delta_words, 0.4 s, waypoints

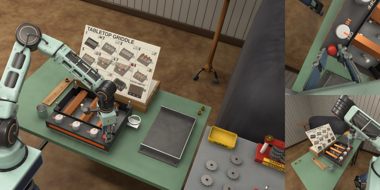R -78 1143 893, 0 100 0, -36 0 93, 36. Base. Camera 1241, 5 70 71, 100 -8 0

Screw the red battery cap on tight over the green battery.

R left 1 ccw 54
